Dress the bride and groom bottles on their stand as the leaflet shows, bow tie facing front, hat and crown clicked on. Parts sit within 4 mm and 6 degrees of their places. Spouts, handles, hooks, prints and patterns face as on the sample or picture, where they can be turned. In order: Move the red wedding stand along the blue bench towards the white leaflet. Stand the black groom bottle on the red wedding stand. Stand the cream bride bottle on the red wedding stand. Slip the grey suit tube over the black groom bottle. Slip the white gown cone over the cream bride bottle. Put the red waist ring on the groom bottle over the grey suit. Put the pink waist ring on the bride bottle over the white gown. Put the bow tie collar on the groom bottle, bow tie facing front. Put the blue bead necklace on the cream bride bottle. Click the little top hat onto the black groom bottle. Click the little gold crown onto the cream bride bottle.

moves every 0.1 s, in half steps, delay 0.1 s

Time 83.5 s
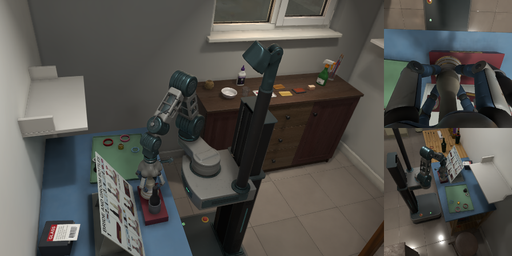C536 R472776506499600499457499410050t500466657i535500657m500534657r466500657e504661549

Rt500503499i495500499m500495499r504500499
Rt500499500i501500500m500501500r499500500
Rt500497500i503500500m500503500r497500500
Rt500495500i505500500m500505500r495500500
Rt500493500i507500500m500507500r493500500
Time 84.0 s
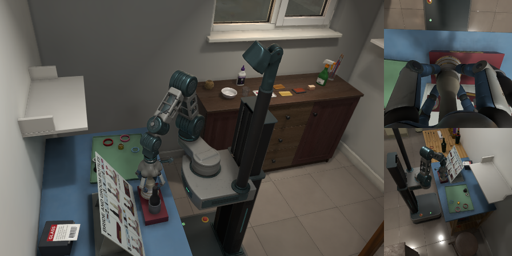C536 R472776506499600499457499410055t500463657i537500657m500537657r463500657e504661549

Ri505500500m500505500r495500500
hold
hold
hold
R500482500t500494500i507500500m500507500r493500500
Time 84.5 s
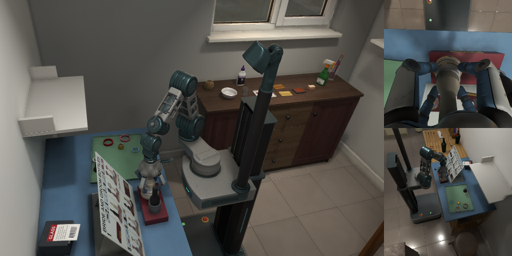C536 R472776506499600499457499410067t500457657i543500657m500543657r458500657e504661549

R500460500t500491500i509500500m500509500r490500500
R500432500m500508500e530490534
R500412500e536490539
R500402500e533490540
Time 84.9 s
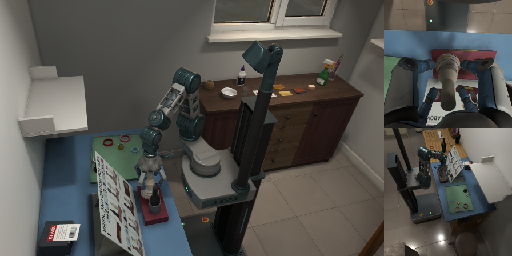C536 R472766506499600499457498410083t500448657i551500657m500551657r449500657e507660553

R495404505
R479424526502502498500
R464446550502504498500
R447474570
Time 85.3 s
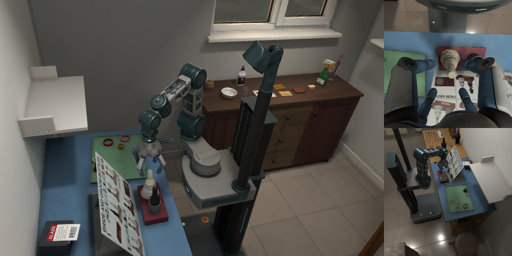C536 R470748509499600499456499410085t500448657i551500657m500552657r448500657e513658561

R438494583500504500500
R435508587500506500500
R435516587502506500500
R435522585502506500500
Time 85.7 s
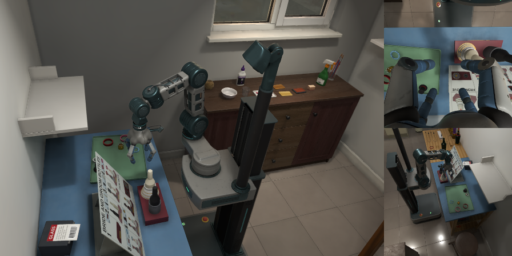C536 R457747527500600499453499412085t500448657i552500657m500552657r448500657e515658564

R435526585502506500500
R435528585502506502500
R435530585502506502500
R436532583502508500500
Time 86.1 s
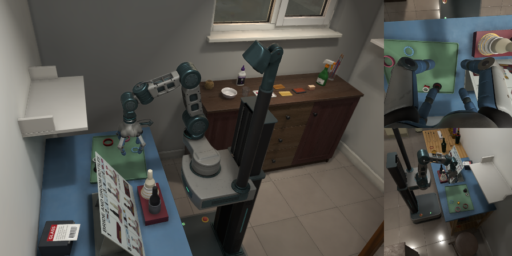C536 R443752545500600499449499414085t500448657i552500657m500552657r448500657e508659564

R436536583502508500500e446524514
R436538581502506502500
R440538583500506502500
R438540581500506502500
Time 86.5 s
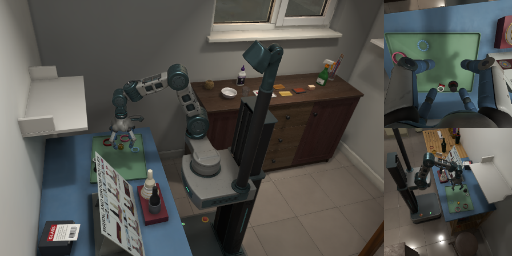C536 R430759563500600500445500416085t500448657i552500657m500552657r448500657e497664567

R438542579502506502500
R438544579502506502500
R438544579502506500500
R438548577502506500500
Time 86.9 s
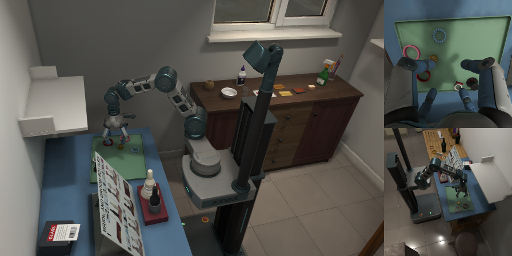C536 R417768580501600499442500419085t500448657i552500657m500552657r448500657e483671573

R441550575502506502500
R443552572
R448550564502504502500e450562530
R462544544
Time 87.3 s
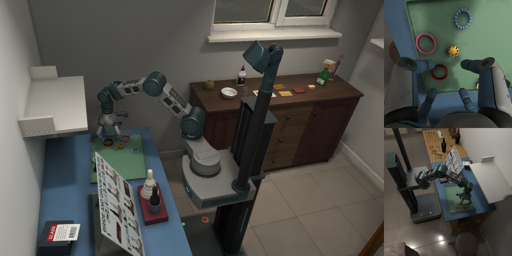C536 R405779596501600499439500421085t500448657i552500657m500552657r448500657e470682580

R481534526
R491520509
hold
hold
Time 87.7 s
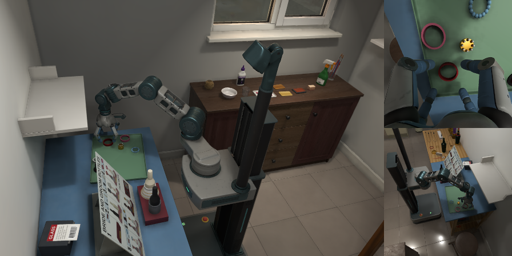C536 R401785601500600500438500421085t500448657i552500657m500552657r448500657e464690583

hold
R498516500t500504500i495500500m500495500r505500500
R498532500
R498538500t500504500m500495500r505500500
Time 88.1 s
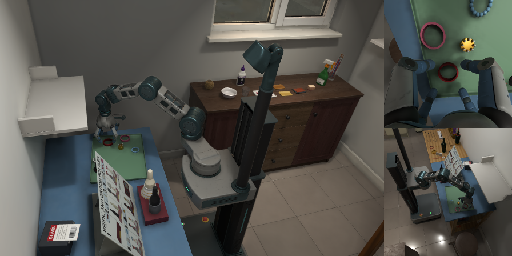C536 R401787601500600500438500421081t500450657i550500657m500550657r450500657e464690583

R500534498t500504500i495500500m500495500r505500500
R500524498t500504500i495500500m500495500r505500500
R500514500t500504500i495500500m500495500r505500500
R500506500t500504500i495500500m500495500r505500500
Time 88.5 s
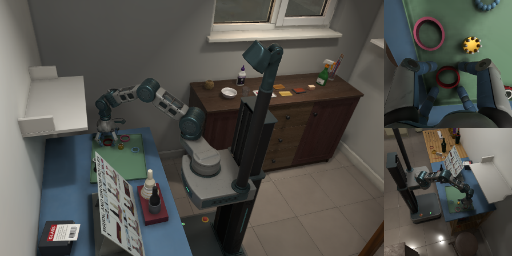C536 R401793601500600500438500421070t500455657i544500657m500544657r456500657e462693583

Rt500504500i495500500m500495500r505500500
Rt500504500i495500500m500495500r504500500
Rt500504500i495500500m500495500r504500500
Rt500504500i496500500m500495500r504500500
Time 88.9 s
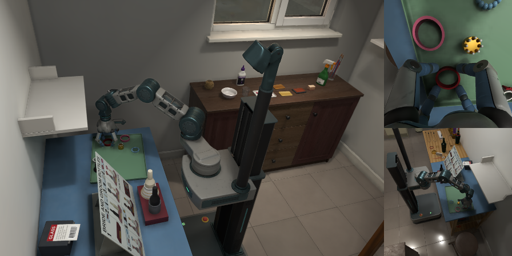C536 R401794601500600500438500421059t500460657i538500657m500538657r461500657e462694583

Rt500504500i496500500m500495500r504500500
Rt500504501i501500500m500499500r499500500
Rt500501500i497500499m500497499r503500499
R500496500t500504498i490500497m500490497r510500497
R500482500t500508497i484500495m500484494r516500495
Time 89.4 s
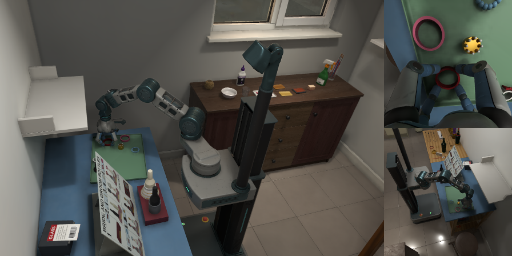C536 R401793601500600500438500421054t500463658i536500657m500536658r463500657e462694583

R502460498t500509497i484500495m500484494r516500495
R512436485500498500500r515500495
R522418466500496500500
R535420446500492500500
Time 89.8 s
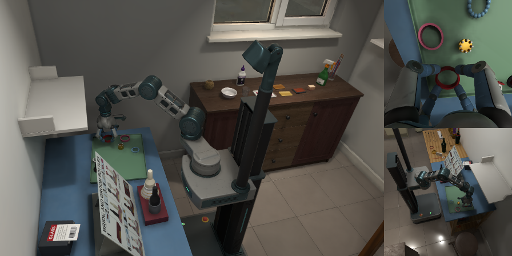C536 R402784599500600500439500421051t500464657i535500657m500534657r464500657e464689582

R545430431500490498500
R552440422500490498500e560452467
R554446416498490498500e562454467
R559452414498490498500e560454467
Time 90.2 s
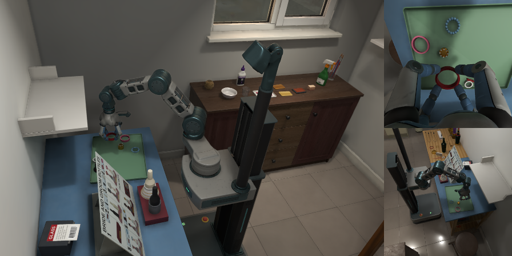C536 R412769584499600501444501417051t500464657i535500657m500534657r464500657e476676576

R557458410498488498500e558460469
R559462410498488498500
R561464411498488498500
R559468408500488498500
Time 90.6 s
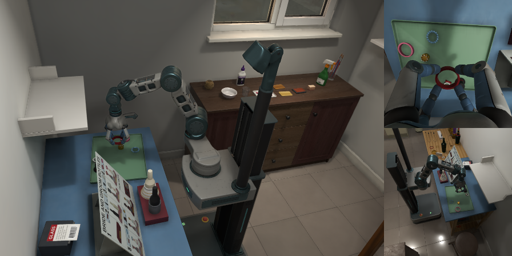C536 R425760566500600500451500413051t500464657i535500657m500534657r464500657e489667569

R560470406500488498500
R560472406498488500500
R559472408498486500500
R559474408498486498500
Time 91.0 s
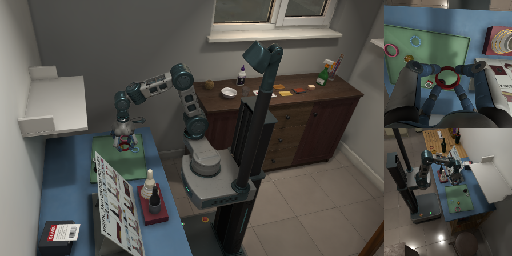C536 R437754547499600501459500409051t500464657i535500657m500534657r464500657e501661564

R560476406498486498500
R562478407500488498500
R562480407500488498500
R560482404498488498500
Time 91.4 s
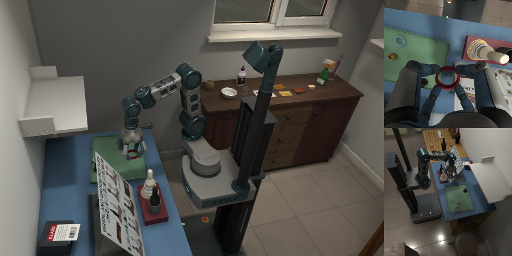C536 R450749527499600501468501405051t500464657i535500657m500534657r464500657e508659562

R562484407498488498500
R562486407498488498500
R562488407500488500500
R560490406500490500500e490504469
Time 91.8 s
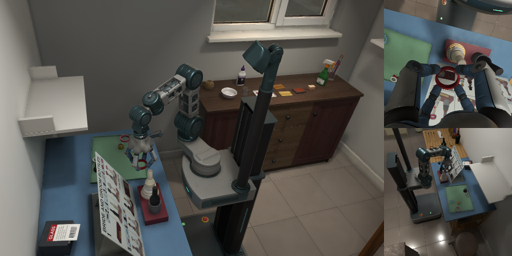C536 R463745507500600500476500403051t500464657i535500657m500534657r464500657e509658559

R560492406498490498500
R561500411498492498500
R554506416498492500500
R540514438498494500500
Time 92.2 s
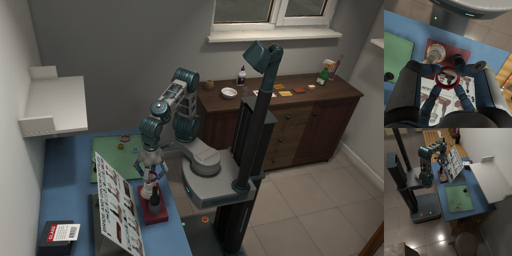C536 R476745488500600501483501401051t500464657i535500657m500534657r464500657e506659552

R525518463
R510514485
hold
hold
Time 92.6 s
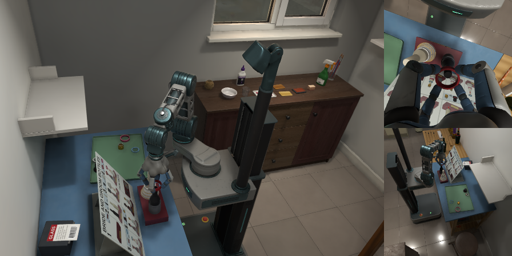C536 R481747481500600500485500401051t500464657i535500657m500534657r464500657e504659545

hold
hold
hold
R500514498
R498530498
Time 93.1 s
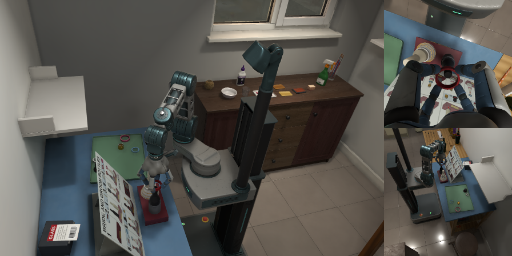C536 R481747481500600500485500401051t500464657i535500657m500534657r464500657e504659546

R498544498
R500550500
R502552500502500500500
R500552500
